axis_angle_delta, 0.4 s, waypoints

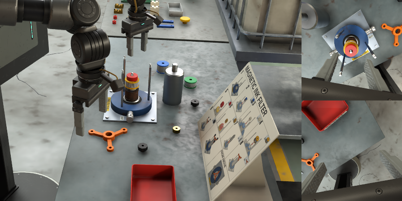R 563 -266 284, 0 0 -100, 0 -100 0, 110. L 470 229 252, 2 0 -100, -38 -92 -1, 54. Base. Camera 1044 -1108 947, -30 79 -53, 92 39 5

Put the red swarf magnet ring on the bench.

right position: 0.1 0.0 -0.1
left position: -1.8 0.6 -11.0; rotation: 0.01 0.32 -0.95 2.7
base: 0.0 0.0 0.0
